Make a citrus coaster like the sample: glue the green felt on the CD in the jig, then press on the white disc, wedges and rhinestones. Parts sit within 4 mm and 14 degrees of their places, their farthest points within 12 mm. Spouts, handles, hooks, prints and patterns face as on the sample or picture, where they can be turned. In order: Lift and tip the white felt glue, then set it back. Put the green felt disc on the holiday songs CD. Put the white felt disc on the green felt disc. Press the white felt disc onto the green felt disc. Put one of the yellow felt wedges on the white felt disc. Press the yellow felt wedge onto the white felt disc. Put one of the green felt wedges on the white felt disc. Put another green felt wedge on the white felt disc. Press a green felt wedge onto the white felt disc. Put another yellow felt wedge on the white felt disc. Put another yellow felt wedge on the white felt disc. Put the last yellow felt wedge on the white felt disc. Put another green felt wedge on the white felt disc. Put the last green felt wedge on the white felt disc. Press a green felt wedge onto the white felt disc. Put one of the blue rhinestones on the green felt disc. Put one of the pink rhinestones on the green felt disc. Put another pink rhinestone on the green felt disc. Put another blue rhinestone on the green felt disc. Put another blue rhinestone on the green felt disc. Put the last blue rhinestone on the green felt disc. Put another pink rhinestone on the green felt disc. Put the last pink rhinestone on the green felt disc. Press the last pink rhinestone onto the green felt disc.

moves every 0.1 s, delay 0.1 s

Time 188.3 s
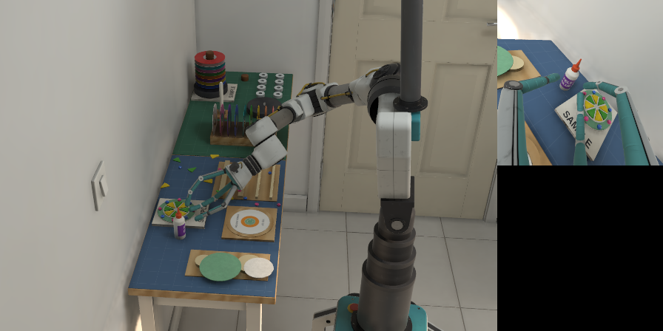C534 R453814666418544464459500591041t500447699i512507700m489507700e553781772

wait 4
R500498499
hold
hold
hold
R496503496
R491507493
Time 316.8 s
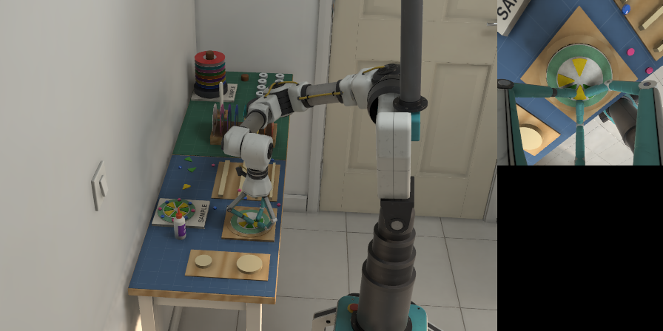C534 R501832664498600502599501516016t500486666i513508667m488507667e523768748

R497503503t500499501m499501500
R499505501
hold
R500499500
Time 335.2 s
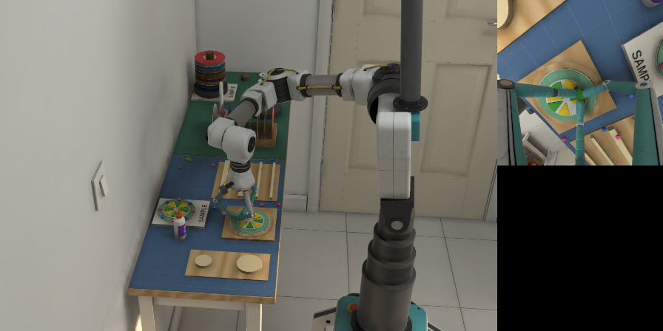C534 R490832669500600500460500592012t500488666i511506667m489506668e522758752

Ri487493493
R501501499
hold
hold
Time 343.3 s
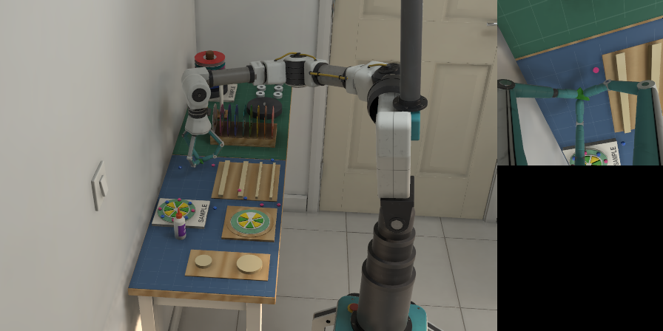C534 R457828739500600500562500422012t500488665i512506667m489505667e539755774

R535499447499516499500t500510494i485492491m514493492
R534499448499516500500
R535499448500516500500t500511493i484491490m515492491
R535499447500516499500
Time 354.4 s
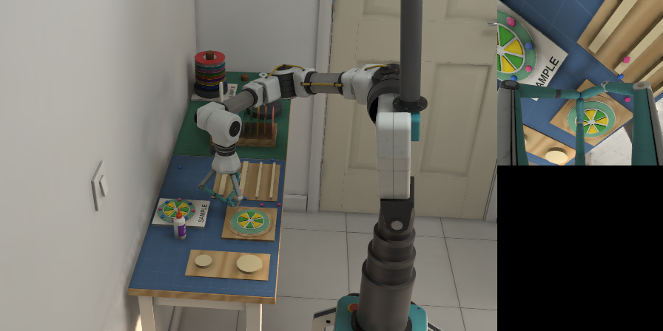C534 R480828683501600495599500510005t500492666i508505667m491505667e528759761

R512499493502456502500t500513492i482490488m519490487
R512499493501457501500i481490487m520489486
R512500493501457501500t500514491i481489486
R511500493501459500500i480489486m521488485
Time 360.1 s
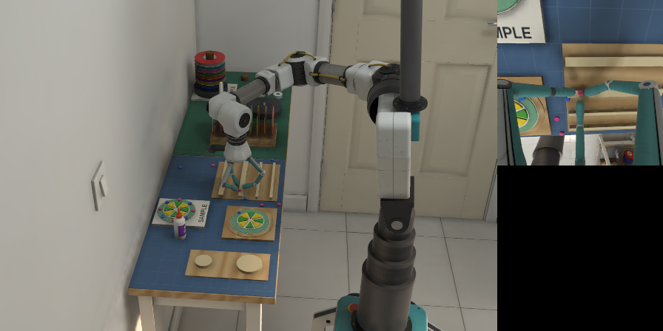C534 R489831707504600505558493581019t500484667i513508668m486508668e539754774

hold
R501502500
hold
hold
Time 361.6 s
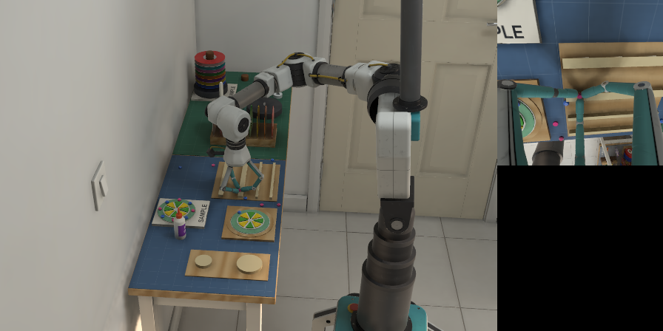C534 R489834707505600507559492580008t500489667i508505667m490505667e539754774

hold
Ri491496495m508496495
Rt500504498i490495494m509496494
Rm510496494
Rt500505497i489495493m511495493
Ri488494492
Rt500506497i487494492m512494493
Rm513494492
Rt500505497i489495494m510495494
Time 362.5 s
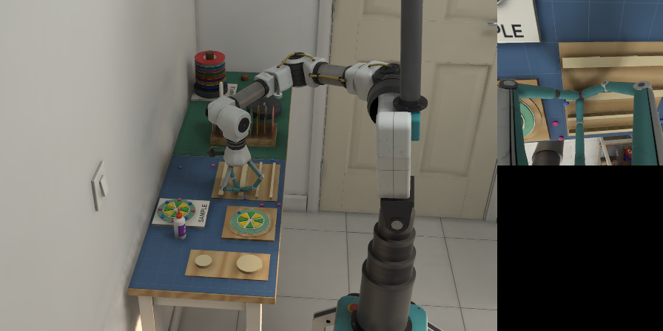C534 R489834707505600506559492580006t500492665i508505667m491505667e539754774

Rt500502499i496498498m504498498
Rt500499500i501500500m499500500
Rt500498500i501501500m499501500
Rt500497500i502501500m498501500
Rt500498500m498501500
hold
Rt500499501i501501500
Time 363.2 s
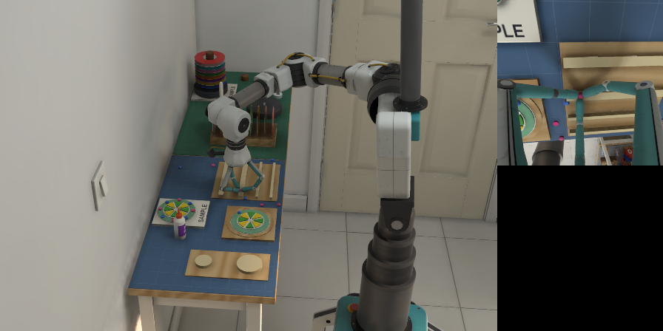C534 R489834707505600507559492580011t500489665i511506667m489506667e538754773

Rt500498502m500501500
hold
R501498499t500498501
hold
Rt500499501
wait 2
R500499499t500505500i496498500m504498500
hold
Rt500505500i496498500m504498500
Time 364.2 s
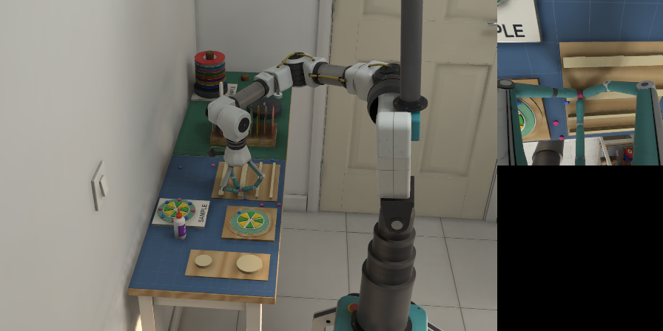C534 R489834707505600507559492580011t500488667i511506667m490506667e538754774

Rt500500501i499500500m500499500
Rt500507495i490494494m510494494
Rt500515489i481489486m519489486
Rt500520484i474485479m526485479
hold
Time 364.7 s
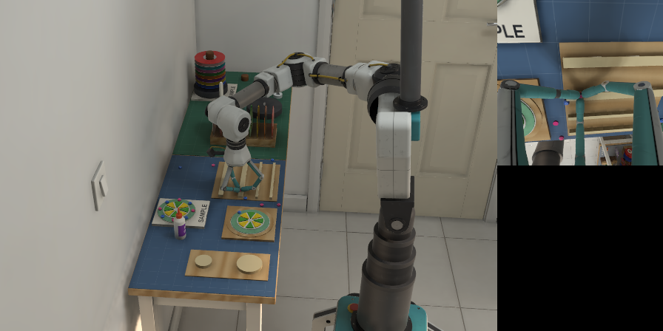C534 R489834707505600507559492580005t500493666i509505667m491505667e538754773

Rt500518487
Rm528486479
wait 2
R501490499
R502483497500501500500
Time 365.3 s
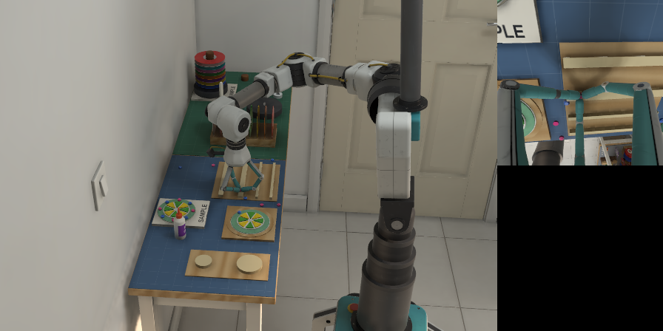C534 R489834707505600507559492580005t500493665i507506667m490505667e538754773

R505482486500507501500m528487480
R510488474499514502500
R513494466498519502500
R514497463498520503500t500517488m529487478
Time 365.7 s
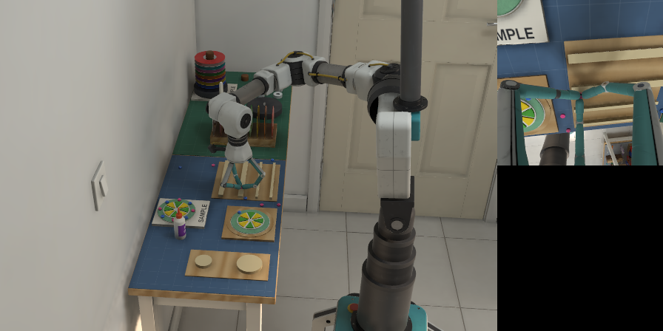C534 R490829703504600506565493575005t500493665i507506667m490505667e537753772

R515499463498520502500
R515499463498520502500m528488479
R513500466498519502500
R512502470498517502500
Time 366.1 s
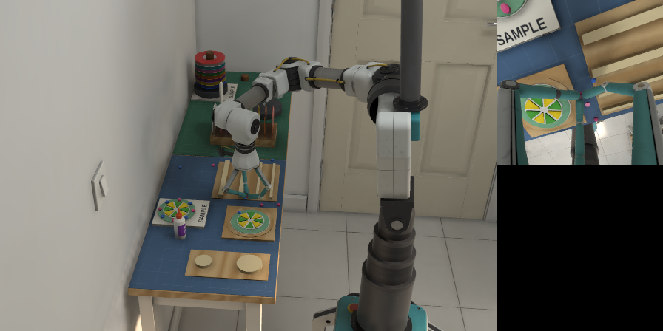C534 R495828690502600503583497556005t500493665i507506667m490505667e533756767

R508508479498512501500t500517489m529488478
R505513489
R502514496
R502511498
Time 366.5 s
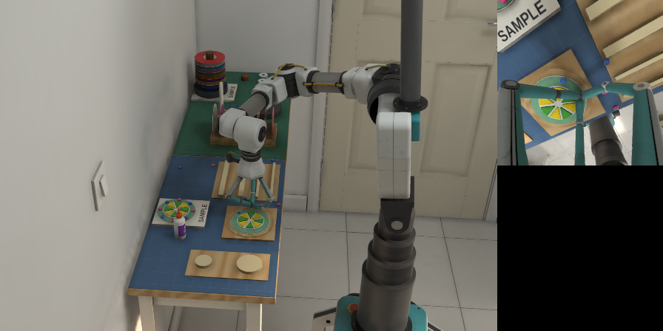C534 R498831681501600500591499542005t500494665i507506667m490505667e531760763

R501505499500500501500
hold
Ri475483479m529489479
hold
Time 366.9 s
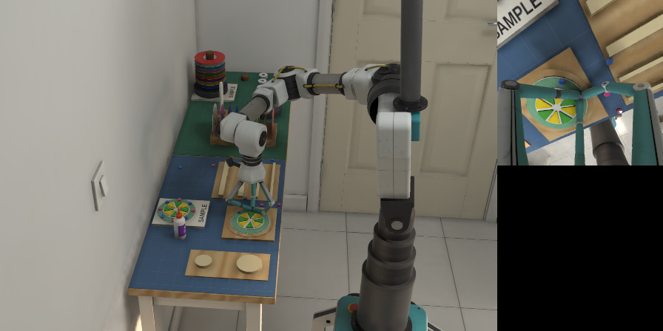C534 R498834681500600500591500542005t500493665i507506667m490505667e531761763

hold
Rt500509495i486491490m517494490
Rt500501500i499500500m501500500
Rt500499500i501500500m500500501
Rt500498500i501501500m499501500
Ri501501500
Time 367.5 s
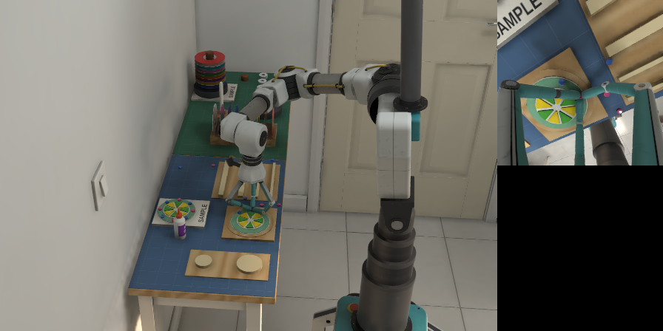C534 R498834681500600500591500542006t500493666i508506667m490505667e531761763

Ri501501500
R501497499m499501500
R501492498
R500489496497500500500t500499500i501500500
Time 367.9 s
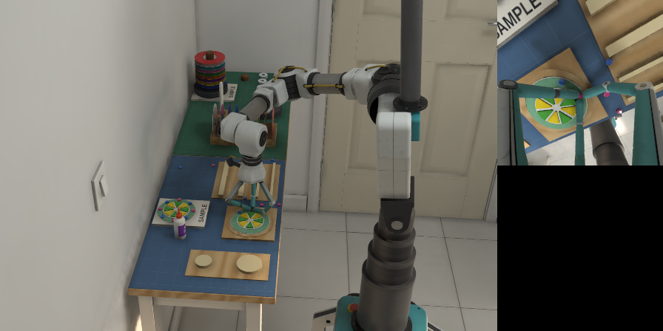C534 R498834681500600500591500542009t500491666i509507667m489506667e531761763

R500492492492500501500t500498501i501499500m501500500
R501499492491500501500
R502505495494500500500t500498501
R501506497t500499501
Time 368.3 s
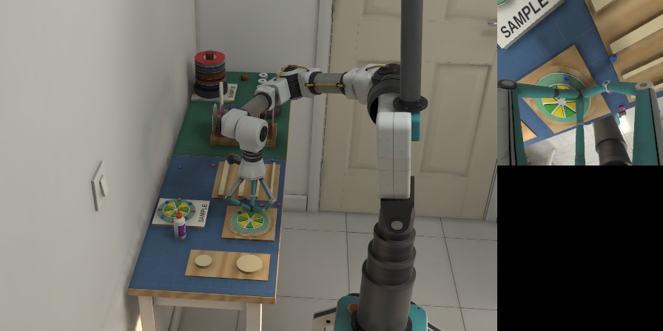C534 R498832679499600492591504542010t500490667i510506667m490506667e533762766

hold
R500499498i501500501
R500494499
R500492499i501500502
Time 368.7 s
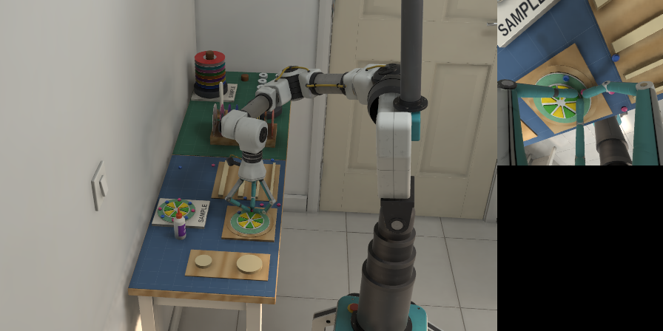C534 R498833678500600491591504542010t500489667i510506667m490506667e534763766

R501493499
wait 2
Ri500500499
hold
R503496500t500495500i503502499m497502500
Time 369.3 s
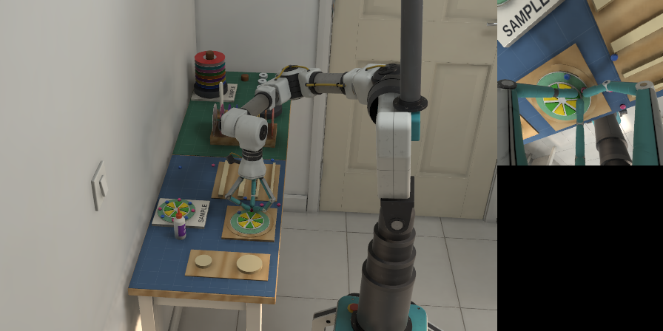C534 R498831678500600491591504542011t500489667i510506668m490506667e534762766

R507490503501501500500i503502500
R519489511502501500500m497502500
R535493521504502500500
R546499527506502499500e522493524
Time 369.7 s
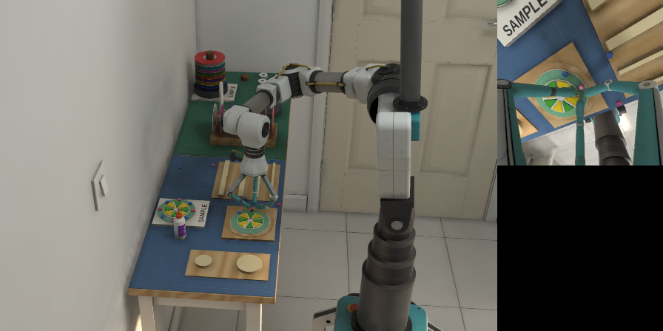C534 R501829680499600492591504541018t500484667i513508667m487508667e535761768

R549502528507503499500
R539505522506502499500
R524510513
R511510505
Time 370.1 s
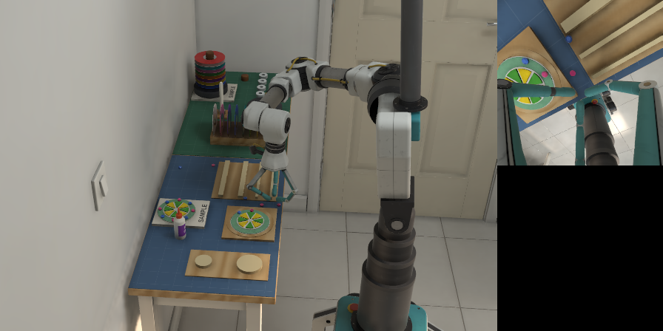C534 R517829690499600499592501538019t500484667i513508667m486508667e543759776

R504507501
R501502499
hold
hold
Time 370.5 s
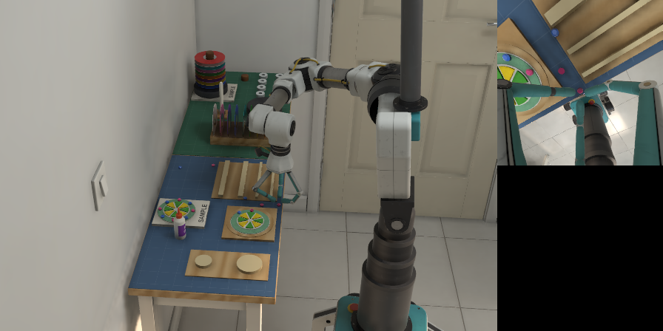C534 R520832692500600500592500538019t500484667i513508667m486508667e545760777

R500501499501501498500
R500504498502502496500
R500508498503503495500
R500510499503503495500
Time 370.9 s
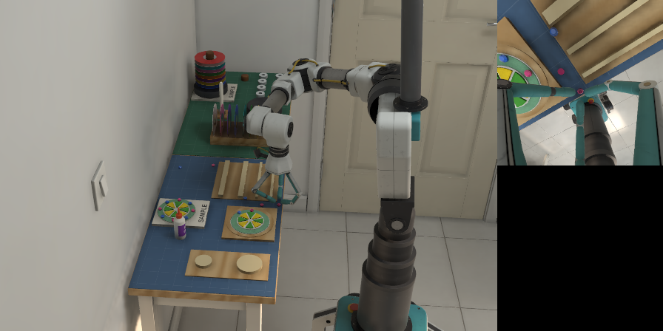C534 R520833692503600501593496537019t500484667i513508667m486508667e544761776

R501510499
R501508499
R501505499
hold
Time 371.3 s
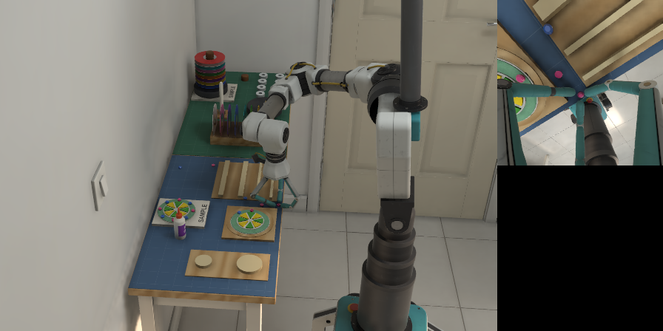C534 R520837692507600503593492535019t500484667i513508667m486508667e542763774

hold
Rt500502500i498498500m502499500
Rt500504501i496497500m504498500
Rm504498500
Rt500504501i496498500m504498500
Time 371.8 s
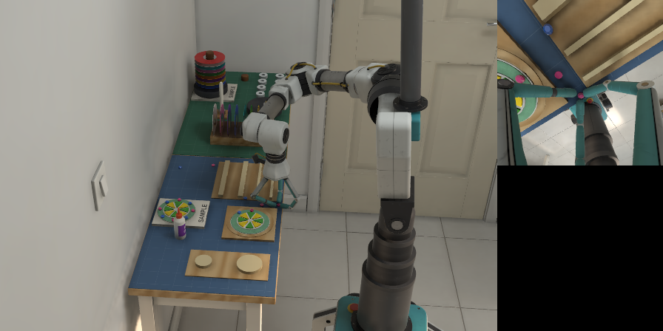C534 R520837692507600503593492535012t500487667i511506667m489507667e542763774

Rt500504500i496498500m504497500
Rt500505500i496498500m504497500
Rt500505500i500501500m500500501
Rt500504498i494498497m506497497
Rt500509493i487493491m513493491
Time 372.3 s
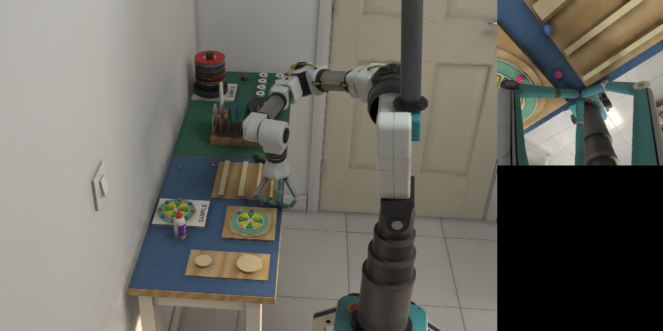C534 R520837692507600503593492535006t500492668i509505668m491505668e542763774

Rt500506495i490494493m510494493
Ri489494493m511494493
hold
Rt500507496i488494493m512494493
Rt500507495i487494492m513494492
hold
Rt500509494i485493491m515493491
R500498499
R500491499t500510494i484493490m516492490
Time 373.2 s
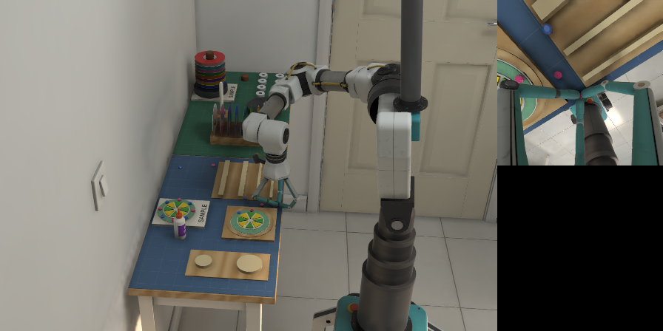C534 R520837692507600503593492535006t500493666i509504667m491505667e542763774

R500483498500502500500
R498476492501511500500t500510494i482492489m517491489
R496474486501521501500
R493481480502531502500t500511493i481492487m518490487
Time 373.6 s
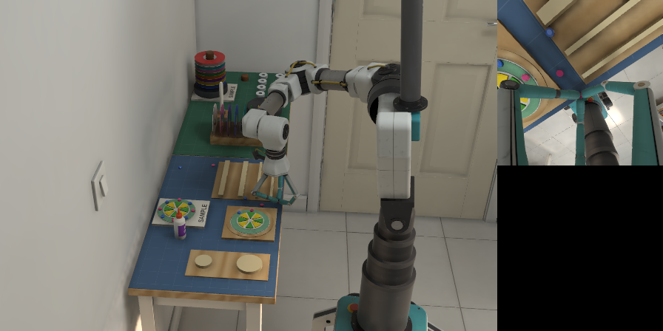C534 R520833691507600503595492530005t500493666i509504667m492506667e541761773

R492490476502538503500t500512493i480491487m519489487
R492498475502541503500
R492500475501542503500t500513492i478491486m520488486e488509483
R492500475501541503500
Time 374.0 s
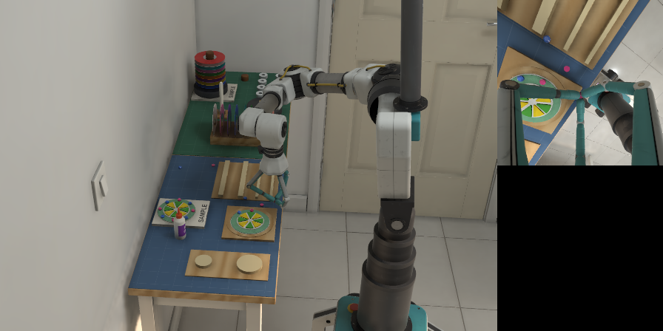C534 R516828684505600503599495487005t500493665i509504667m492506667e535763767

R492500475500541503500t500514491i477490484m521488484
R492500475500542503500i476490484m522487484
R492500475500541503500
R492500477500538502500t500515490i475489482m523487482e491507483
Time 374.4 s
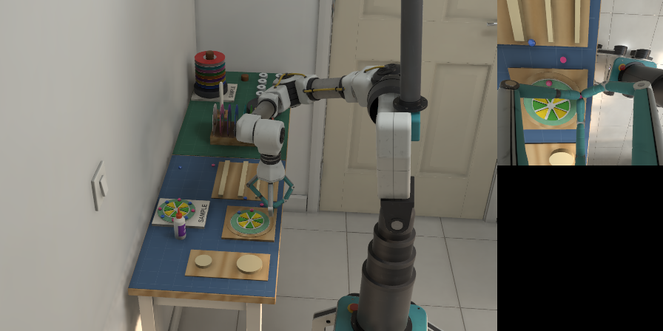C534 R513828675503600501579498439005t500493665i509504667m491506667e530767759

R494502480500533502500t500516490i474489482m524486482e490497487
R496507486499523502500e494495494
R498513492500513501500t500517489i473488480m525485480
R500513496
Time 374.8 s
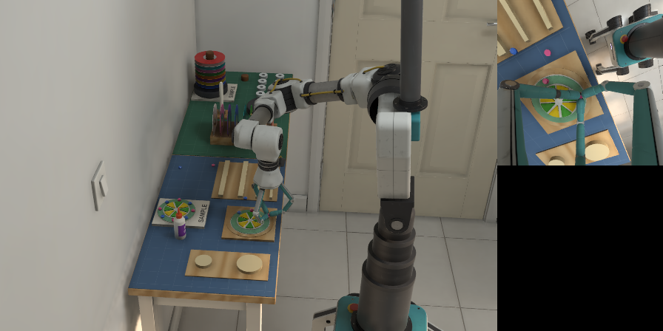C534 R510830667501600500547500412005t500493665i509504667m491506667e526768754

R501510499i472488479m526485479
R501505499
hold
hold
